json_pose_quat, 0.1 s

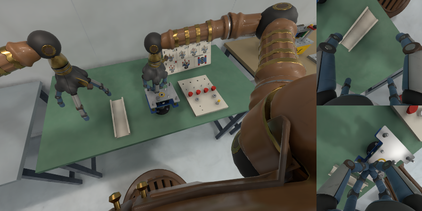R 590 -191 174, 0 0 -100, -99 15 0, 4, tips 0 -13 175, 10 -1 174, 0 11 174, -11 0 174. L 593 168 244, 0 0 -100, -100 6 0, 195, tips 0 110 179, 110 0 179, 0 -110 179, -109 0 179. Camera 102 -25 771, 52 -20 -83, -35 -94 0
{"right": {"position": [0.590, -0.191, 0.174], "rotation": [0.001, -0.650, 0.760, -0.002], "gripper": 0.004, "thumb": [0.000, -0.013, 0.175], "index": [0.010, -0.001, 0.174], "middle": [0.000, 0.011, 0.174], "ring": [-0.011, 0.000, 0.174]}, "left": {"position": [0.593, 0.168, 0.244], "rotation": [0.000, 0.687, -0.727, 0.000], "gripper": 0.195, "thumb": [0.000, 0.110, 0.179], "index": [0.110, 0.000, 0.179], "middle": [0.000, -0.110, 0.179], "ring": [-0.109, 0.000, 0.179]}}

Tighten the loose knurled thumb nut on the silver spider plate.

{"right": {"position": [0.590, -0.190, 0.169], "rotation": [0.001, -0.478, 0.878, -0.002], "gripper": 0.011, "thumb": [0.000, -0.015, 0.177], "index": [0.012, 0.000, 0.176], "middle": [0.000, 0.013, 0.176], "ring": [-0.013, 0.000, 0.176]}, "left": {"thumb": [0.000, 0.109, 0.179], "index": [0.109, 0.000, 0.179], "ring": [-0.109, 0.000, 0.180]}}
